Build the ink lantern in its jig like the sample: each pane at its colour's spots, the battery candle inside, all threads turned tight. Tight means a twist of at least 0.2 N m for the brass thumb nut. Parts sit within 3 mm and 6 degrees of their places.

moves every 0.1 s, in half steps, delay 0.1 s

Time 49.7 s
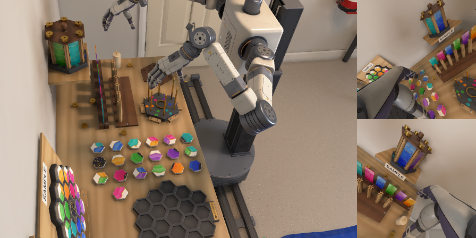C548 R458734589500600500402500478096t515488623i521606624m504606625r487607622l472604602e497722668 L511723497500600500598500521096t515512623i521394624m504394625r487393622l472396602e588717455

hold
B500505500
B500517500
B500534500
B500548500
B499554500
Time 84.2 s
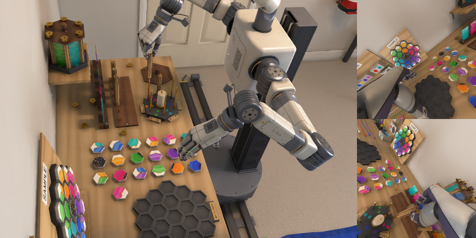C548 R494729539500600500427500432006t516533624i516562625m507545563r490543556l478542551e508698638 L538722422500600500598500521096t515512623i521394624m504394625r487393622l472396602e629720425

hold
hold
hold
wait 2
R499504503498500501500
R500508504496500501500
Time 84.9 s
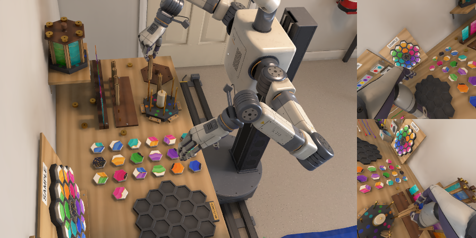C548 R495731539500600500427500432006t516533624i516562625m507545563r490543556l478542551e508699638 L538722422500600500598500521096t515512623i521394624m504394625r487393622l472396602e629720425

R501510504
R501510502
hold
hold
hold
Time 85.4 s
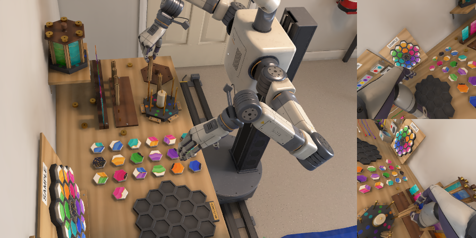C548 R495733540500600498427498432006t516533624i516562625m507545563r490543556l478542551e507701640 L538722422500600500598500521096t515512623i521394624m504394625r487393622l472396602e629720425

hold
R500512500
R500524500
R500544500
R500558500
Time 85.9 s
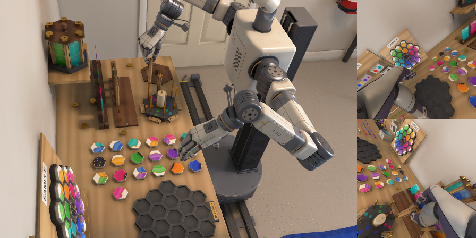C548 R495736540500600498427498432006t516533624i516562625m507545563r490543556l478542551e507702640 L538722422500600500598500521096t515512623i521394624m504394625r487393622l472396602e629720425

R500574500
R500582500e494538507
R500584500e495538508
R500578500e495538504
R500566500e496538500
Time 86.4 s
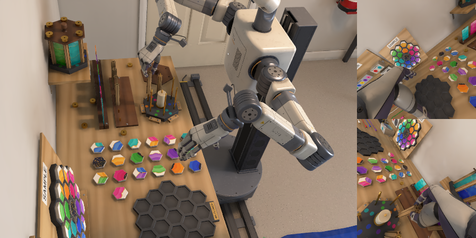C548 R495754540500600498427498432006t516533624i516562625m507545563r490543556l478542551e506711641 L538722422500600500598500521096t515512623i521394624m504394625r487393622l472396602e629720425

R500554500e497530503
R500538500e499516503
R500526500t500508498i501491498e499512498
R500512500t500503499i500497499
Rt500499500i500501500
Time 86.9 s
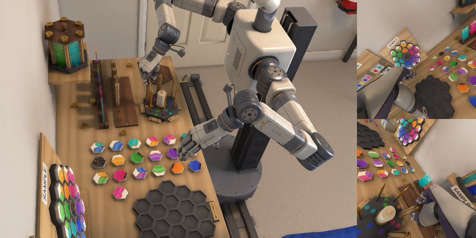C548 R495765540500600498427499432006t515533624i515562625m507545563r490543556l478542551e505717641 L538723422500600500598500521096t515512623i521394624m504394625r487393622l472396602e629720425

R500500500t500497500i500503500
Rt500497500i500503500
hold
Rt500497500m500499503r500499502l500499501
Rt500497500i500502500m500499506r500496504l501498505
Rr500499505l500498503
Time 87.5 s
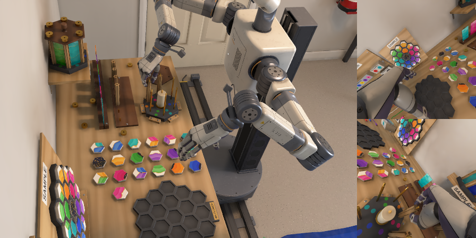C548 R495765540500600498427498432012t515528624i515566625m507545564r490543557l478542551e505717641 L538722422500600500598500521096t515512623i521394624m504394625r487393622l472396602e629720425

Rt500498500m500500503r500499503l501498505
Rm500498504r500500506l500500503
Ri500501501m500499504
Rt500499501m500499504l500500502
Rr500500502
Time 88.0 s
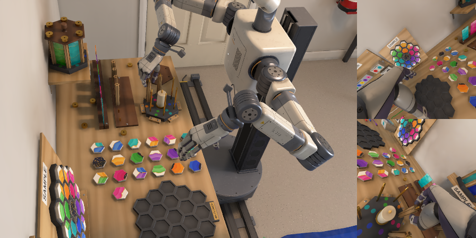C548 R495765540500600498427498432014t515526624i515568625m507543571r490540565l478540557e505717641 L538722422500600500598500521096t515512623i521394624m504394625r487393622l472396602e629720425

R500492500m499501502
R500474500l501500501
R500460500
R500454500
R489462498
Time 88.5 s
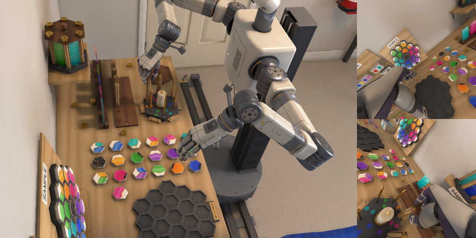C548 R495760540499600498427498432016t515525625i515569626m506543574r490540566l479540559e505715641 L538722422500600500598500521096t515512623i521394624m504394625r487393622l472396602e629720425

R470476494
R443496492
R418508487502500499500l500499501e495502481
R401514482
R398512481
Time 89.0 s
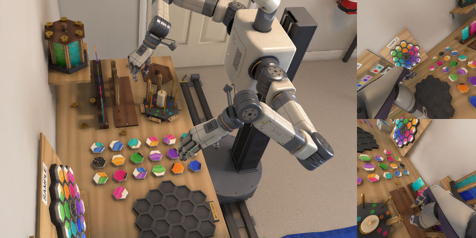C548 R485757538500600499427499432016t515525625i515569626m506544574r490540566l479539559e505714639 L538722422500600500598500521096t515512623i521394624m504394625r487393622l472396602e629720425

R409514486502502499500
R425512488
R443510490
R461506494
R480502497
